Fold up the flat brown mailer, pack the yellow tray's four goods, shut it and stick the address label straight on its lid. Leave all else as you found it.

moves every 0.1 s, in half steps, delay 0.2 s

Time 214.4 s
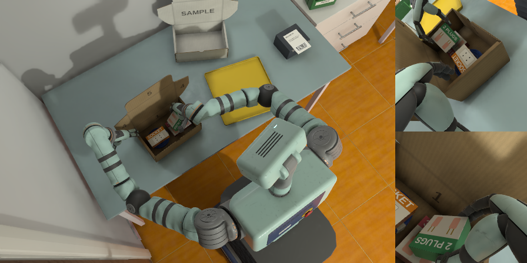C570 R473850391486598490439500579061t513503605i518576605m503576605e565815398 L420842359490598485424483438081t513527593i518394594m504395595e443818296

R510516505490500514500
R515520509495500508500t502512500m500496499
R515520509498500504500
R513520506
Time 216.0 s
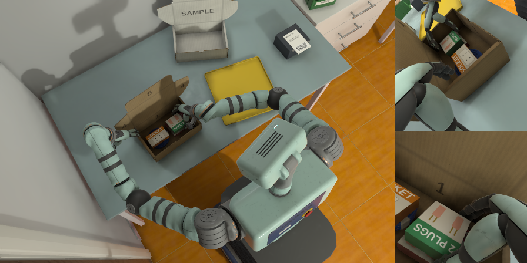C570 R475859393470593478439500579076t513495604i518584605m503583605e576824399 L420841359490598485424482438081t513527593i518394594m504395595e443818296

hold
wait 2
R506484501510498489500
R509470503518496476500
R512470504520494473500
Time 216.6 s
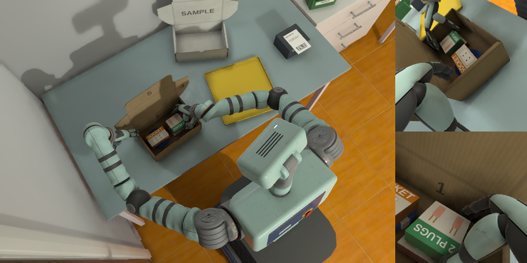C570 R475859393471593478439500579081t513492604i518587605m503587605e576824399 L420842359490598485424482438081t513527593i518394594m504395595e443818296

R516476506521492474500
R519482511521492474500
R523488514521492477500
R530492516512496485500
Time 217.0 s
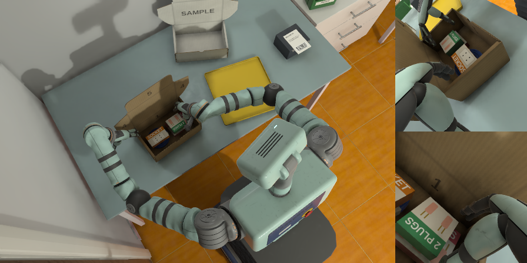C570 R478854395491599493435499576081t513492604i518587605m503587605e571816400 L420842359490598485424482438081t513527593i518394594m504395595e443818296

R537494521
R541496526500502500500
R541498526
R540498524500502500500e535494518
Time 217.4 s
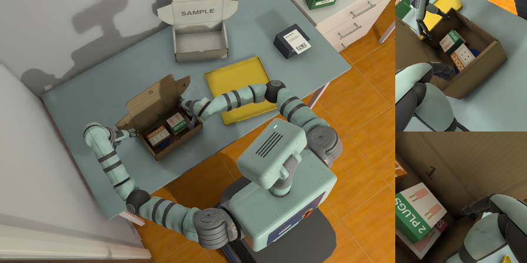C570 R485853400500600500433500574081t513492604i518587605m504587605e572814402 L420842359490598485424483438081t513527593i518394594m504395595e443818296

R540498524500504500500
R540496524
R539496523500502500500t499500500
R526498514500502500500
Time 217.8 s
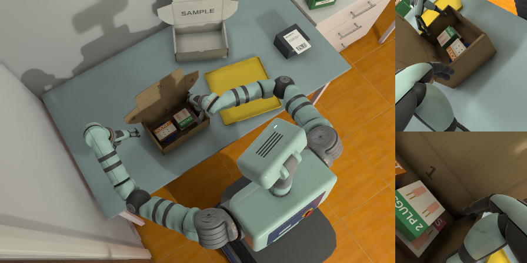C570 R493853405500600500435500576081t513492604i518587605m504587605e580813406 L420842359490598485424483438081t513527593i518394594m504395595e443818296

hold
hold
Rm499499500
R502496499 L504496500499498498500
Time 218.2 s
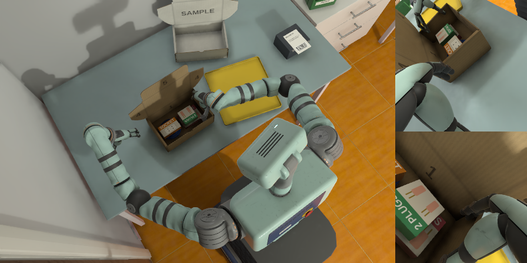C570 R497853408500600500435500576081t513492604i518587605m504587605e586813408 L420841359490598485424482438081t513527593i518394594m504395595e443818296

R497494495 L508494497498488489500
R492488491 L510492493497478481500
R492480491 L513492491496474476500
R492472491 L513492491496472476500
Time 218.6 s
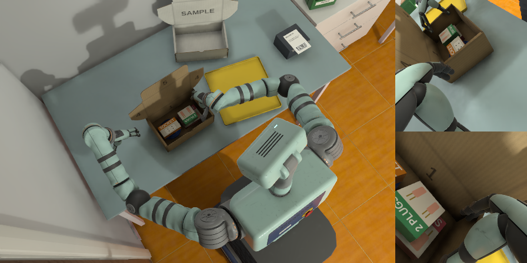C570 R496853407500600500435500576081t513492604i518587605m503586605e585813408 L421841359497598483427486433081t513527593i518394594m504395595e443818296

R496462493m501500500 L513494491496472476500
R498454494 L512494490495472474500
R502454492 L513492491495472474500
R503456486500498500500 L513494491496472476500
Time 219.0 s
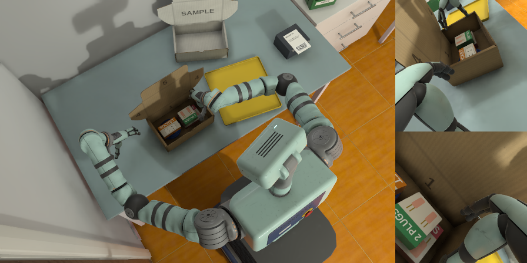C570 R494846406500600500435500576081t513492604i518587605m503586605e582810408 L424840357519597482441496419081t513527593i518394594m504395595e441818292

R501458480501496502500 L517492489496472476500
R504460476 L521492489495472474500
R505460475501498502500 L521492489495472474500e508524478
R504460473501496502500 L521490489496472476500
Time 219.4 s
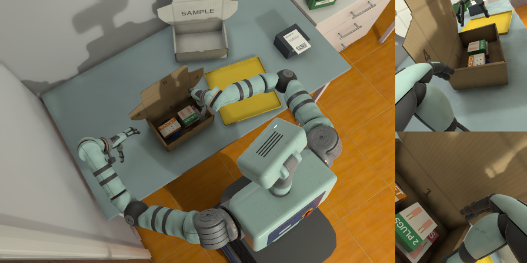C570 R494838403499600501434499575081t513492604i518587605m504586605e581805409 L428839355540590485460503409081t513527593i518394594m504395595e441821287

R503460475501496502500 L524490489496472476500
R504460476503496501500 L524488489495474474500
R505460475 L524486489495474474500
R505460475501498502500 L524484489496472476500
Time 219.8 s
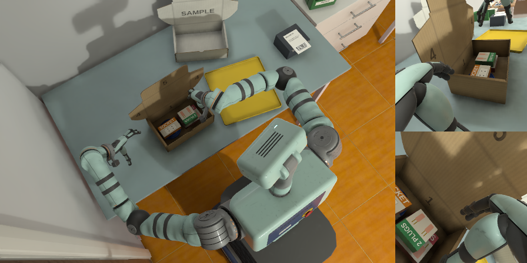C570 R495829397498600502432497574081t513492604i518587605m504586605e579800409 L433837353559581493481505402081t513527593i518394594m504395595e442826279

R500458478501496502500 L524480489496472476500
R497458481501496502500 L522476493495472474500
R498458482501496502500 L513472499495472474500
R498456482501496502500 L507470503495472474500
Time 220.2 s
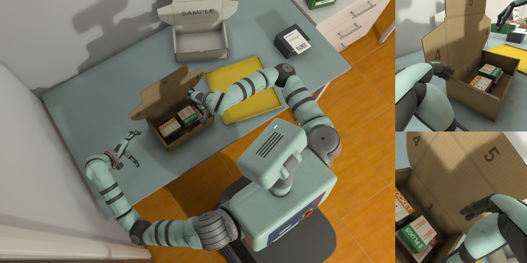C570 R494821392497600503431496572081t513492604i518587605m504586605e577794409 L438834352573568505503504400081t513526593i518394594m504395595e445831271

R495456484501496502500 L501470509496472476500
R493456485501496502500 L497472514498474475500e507510500
R491456487501496502500 L492476517497474473500e508510505
R489456490502496503500 L489476519495472474500e505506504
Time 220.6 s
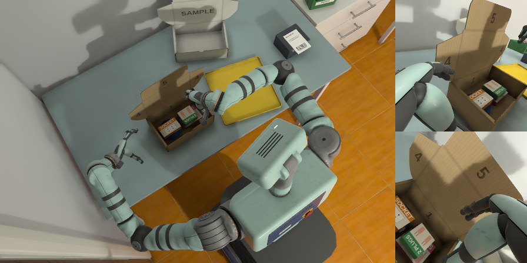C570 R493812389496600504428494570081t513492604i518587605m504586605e574788409 L439827353582554520525498403081t513527593i518394594m504395595e446832266

R487458494502496503500 L488476522495472477500
R483458496502496503500 L489478524496472476500
R482458498501494502500 L489480524496472476500
R482458498501494502500 L487482525496472476500
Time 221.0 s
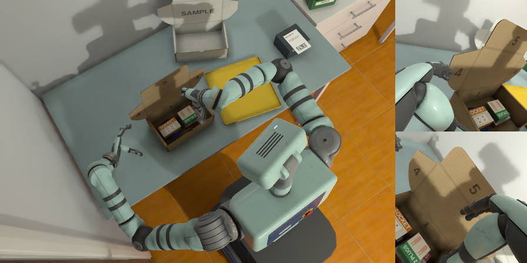C570 R489803387494600505426492567081t513492604i518587605m504586605e571782407 L436822359585538536543488410081t513526593i518394594m504395595e447833266

R480460499502496503500 L486482526496472476500
R481462500504498502500 L487482525498474478500
R490476499503498501500 L495488515499484487500
R499490498 L500494504500494496500
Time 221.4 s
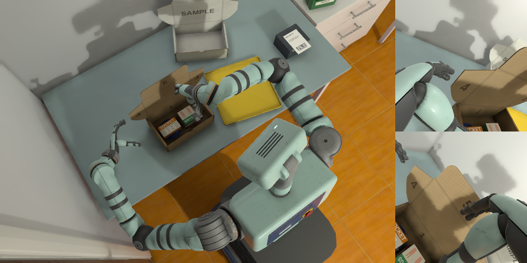C570 R484795387493600506424490565081t513492604i518587605m504586605e567778405 L432819365582524553557476422081t513526593i518394594m504395595e447834266

hold
hold
hold
hold
hold
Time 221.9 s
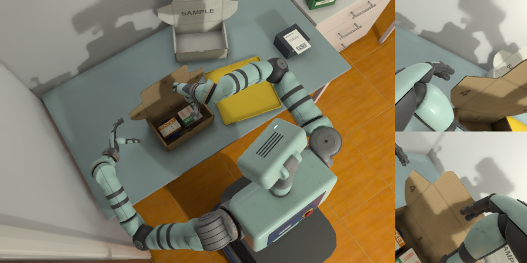C570 R483793387492599507424490564081t513492604i518587605m504586605e566776404 L431818366580520556560473425081t513526593i518394594m504395595e447834267

L503496501
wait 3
Lt504498502m500499500
Lt527480507i501495497m500496499
Lt549454501i503492494m500489498
Lt550429485i504489491m500484495
Lt523418469i503490490m500482491
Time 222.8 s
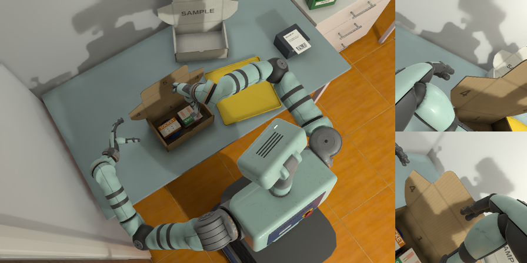C570 R483793387492599507424490564081t513492604i518587605m504586605e566776404 L431818366580520556560473425081t521522596i518393593m504393595e447834267

Lt488428467
Lt478455477i501496496
Lt480479490i501499499
Lt491493497
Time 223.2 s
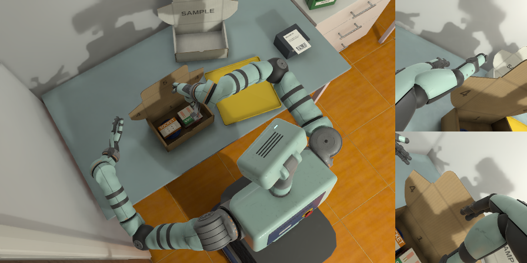C570 R483793387492599507424490564081t513492604i518587605m504586605e566776404 L431818366580521556560473425045t568434572i522381582m504373587e447834267

Rt504503501i500502499m500501500 Lt494497500
Rt527518501i501507497m500507499
Rt546543491i503520489m500519497 Lt498500502i500499500
Rt544565474i504529482m500532488 Lt499500500
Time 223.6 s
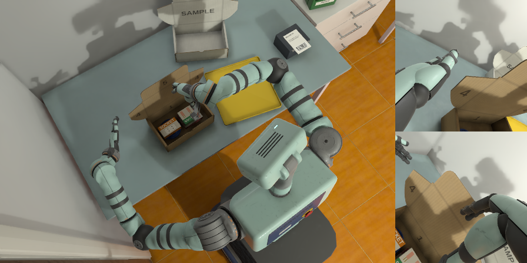C570 R483793387492599507424490564081t513492604i518587605m504586605e566776404 L431818366580521556560473425025t549413562i523380582m504372586e447834267

Rt515573461i504526481m500529486
Rt489557466i502515487m500518489 Li500500499
Rm500511491
Rt488512493i501504495m500507494 Li500499498
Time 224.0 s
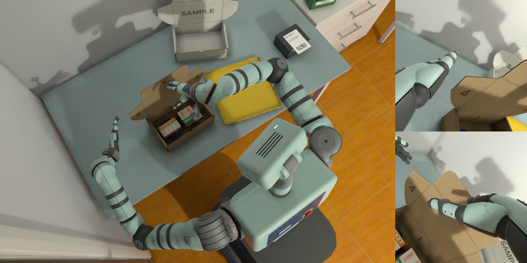C570 R483793387493599507424490564047t567555582i521612591m504617596e566776404 L431818366580521556560473425025t546413562i523379581m504372586e447834267

Rt493504499i501505494 Li500499499
R489502519497500499500 Li500498498
R465510556494500494500m500501498e477532491
R459524565494500494500t499501499 L503498501i500498498
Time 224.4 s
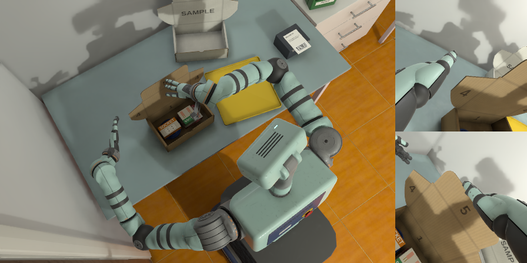C570 R483793387492599507424490564024t549586563i522616586m504629586e566776404 L431818366580521556560473425024t546413562i523380583m504372586e447834267

R472538542
R499536506502500503500m500501498
R524522470506500506500m500501499
R538516452507500507500i500501498m500502497
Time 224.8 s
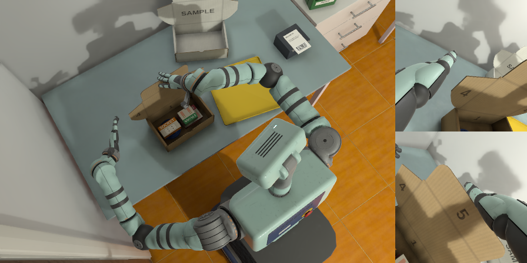C570 R475798398496600503424495564023t547587563i522618585m504628587e562783403 L431818367580521556560473425025t546413562i523379581m504372586e447834267

R540516448507500507500i500501499
R528520463509500511500
R508522487513500516500i500500499
R498522501516500521500i500498501m500501498
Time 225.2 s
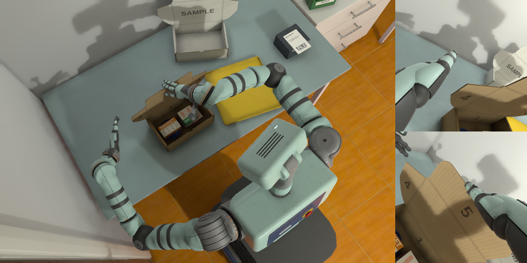C570 R481802389490599509424486564024t547587562i522621582m504628588e566785405 L431818366580521556560473425025t546413562i523379581m504372586e447834267

R495524508519500521500i500499500
R494526509520500523500m500501498
R493532507521500525500i500499500m500501498
R494540506520500523500i500499500m500501498
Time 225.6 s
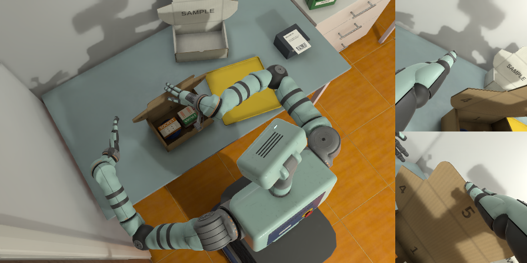C570 R481807389475594522428467561025t547587562i523620581m504629586e569792406 L431818366580521556560473425025t546413562i523379581m504372586e447834267

R498546504515498519500
R500554500508498512500i500499502m500498501
R502562499502500503500m500496504
R502568499497500495500m499494507
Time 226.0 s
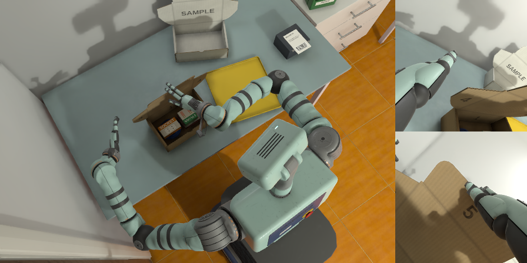C570 R479812390457583536436444553029t547587562i523623577m504634578e572802406 L432818366580521556560474424025t546413562i523379581m504372586e447834267

R503560498492500491500m499494507
R509546492486500485500i499497504m499495504e501512494
R515536486480500477500m499496503e498498497
R514528489474500471500m499497501e492492498
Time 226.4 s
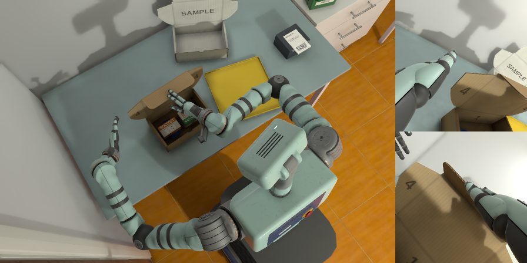C570 R480825390456582537437442552026t547587562i523622579m504631583e574810405 L431818367580521556560473425025t546413562i523379581m504372586e447834267

R508522497472500468500i500497504m500494504e488488500
R504510502i500499502e493490500
R502492499503500505500i500501500m500492509e502500499
R502480499517500522500i500501498m500493509e507508500
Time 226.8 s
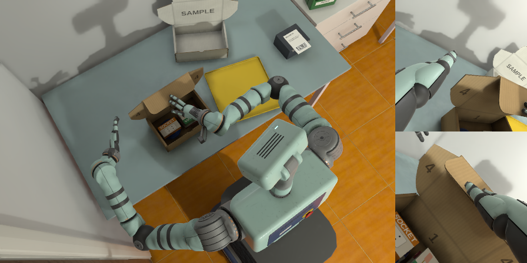C570 R482831387473593523428464560026t547587562i522619582m503633579e573809405 L431818366580521556560473425025t546413562i523379581m504372586e447834267

R498472504522500526500e507508500
R497456507515498526500i500501498m499499502e510494505
R500432504499494524500i500502497m499497504e520476516
R513428506484488520500i500501498m499499502
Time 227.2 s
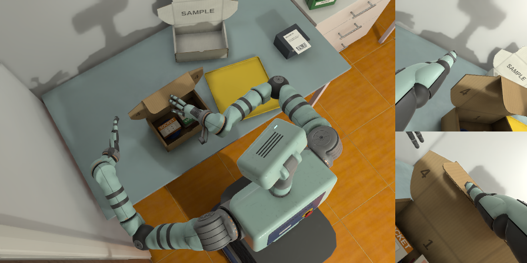C570 R481828388463587532433451556023t547587562i522619583m504627586e574810405 L431818367580521556560473425025t546413562i523379581m504372586e447834267

R530438514475486516500i500500499m500501500
R547456522469488515500m500503498
R558476527467490512500i500500499m500503498
R560488530466490510500i501503496
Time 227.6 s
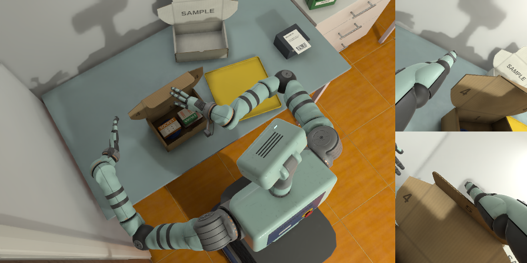C570 R483815389448583521437446556022t547587562i522618585m503626588e582805409 L431818367580520556560473425025t546413562i523379581m504372586e447834267

R561490532467490512500e602488510
R562490534467490512500m500500499
R561492532466490510500m500501499
R562492529466490510500m500500499
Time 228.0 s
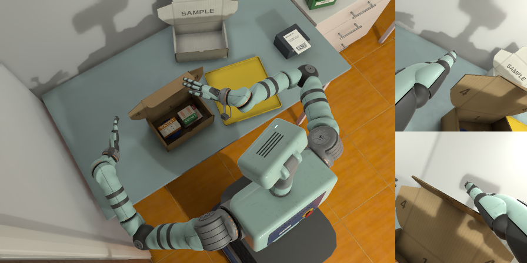C570 R496811395440580496437455563023t547587562i522617585m503629586e604802413 L431818367580520556560473425025t546413562i523379581m504372586e447834267

R562492529467490512500
R556492531465490513500
R547496532466492510500
R533500533465498508500
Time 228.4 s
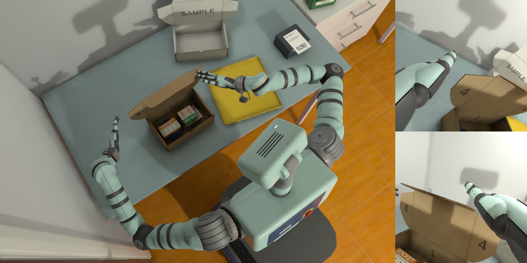C570 R509809402435570472435467568024t547587562i522618585m503629586e625798411 L431818367580521556560473425025t546413562i523379581m504372586e447834267

R519508533464504507500
R506512532464508504500
R500514533466510503500
R497516533466512503500
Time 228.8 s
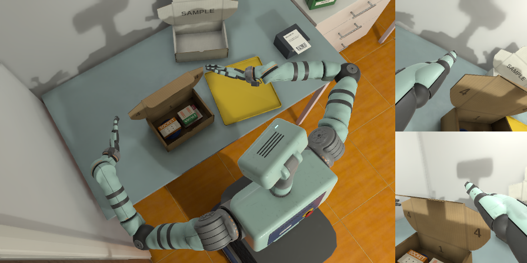C570 R516810409431555453435482574024t547587562i522618585m503629585e635793408 L431818367580521556560473425025t546413562i523379581m504372586e447834267

R496518531466512503500
R499516532466510503500
R499516532465510501500
R496518531465512501500
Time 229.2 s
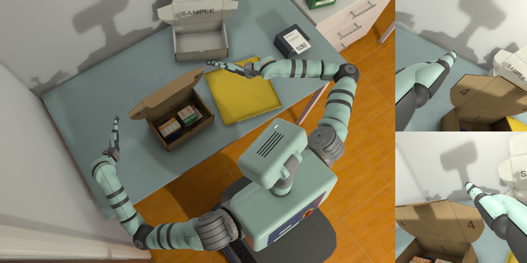C570 R515813416426540447442501581024t547587562i522618585m503629585e634795408 L431818367580521556560473425025t546413562i523379581m504372586e447834267

R497516533466512503500
R499512524475508502500
R501504509488504500500
R502498499
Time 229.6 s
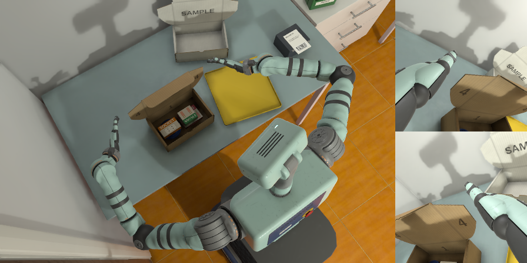C570 R514817423421524444448523583024t547587562i522618585m503629585e632799408 L431818367580521556560473425025t546413562i523379581m504372586e447834267

hold
hold
hold
hold
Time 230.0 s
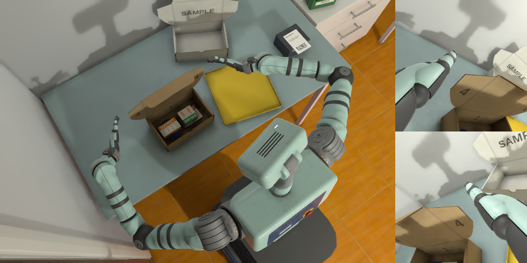C570 R514818425420521444450527582024t547587562i522618585m503629585e632800408 L431818367580521556560473425025t546413562i523379581m504372586e447834267

Re495532496
R501496497e491568487
Re485586481
Re476592475
Re466596470
